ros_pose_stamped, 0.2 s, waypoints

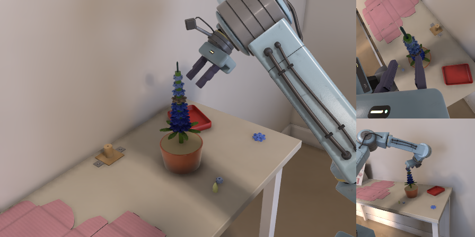R 596 -146 255, 32 70 -64, 91 -41 1, 40. Camera 64 521 665, 56 -64 -53, -77 -64 -4
pose: {position: {x: 0.5956, y: -0.1460, z: 0.2555}, orientation: {x: -0.761, y: -0.492, z: -0.358, w: 0.226}}
gripper: {position: 0.0395}

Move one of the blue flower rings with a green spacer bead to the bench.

pose: {position: {x: 0.6058, y: -0.1469, z: 0.2695}, orientation: {x: -0.760, y: -0.492, z: -0.361, w: 0.225}}
